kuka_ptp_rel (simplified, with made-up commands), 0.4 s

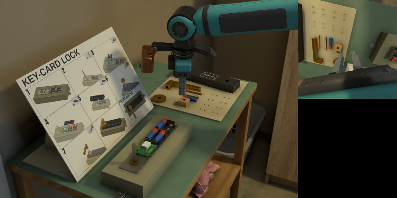R joints -3 2 99 -5 77 -16, 685 12 93, 3 -8 -100, -35 93 -9, 25. Camera 322 1074 701, 36 -79 -50, -92 -40 -2

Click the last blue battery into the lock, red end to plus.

PTP_REL {A1 4.22, A2 1.14, A3 1.77, A4 -2.13, A5 -1.18, A6 15.67}
